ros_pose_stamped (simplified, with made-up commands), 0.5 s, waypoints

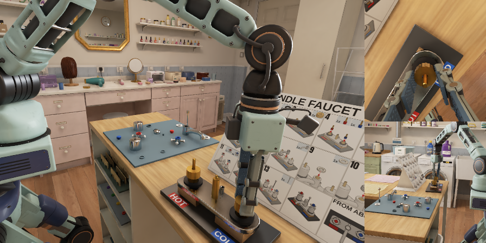R 398 -476 93, 0 0 -100, -61 -79 0, 35. Base. Camera 90 -685 362, 55 77 -31, 82 -57 3
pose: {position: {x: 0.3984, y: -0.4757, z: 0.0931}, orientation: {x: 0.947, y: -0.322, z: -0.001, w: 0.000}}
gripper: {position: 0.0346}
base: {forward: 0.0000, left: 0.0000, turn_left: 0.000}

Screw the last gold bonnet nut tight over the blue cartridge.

pose: {position: {x: 0.4000, y: -0.4753, z: 0.0931}, orientation: {x: 0.848, y: -0.530, z: 0.000, w: 0.003}}
gripper: {position: 0.0269}
base: {forward: 0.0000, left: -0.0002, turn_left: 0.000}
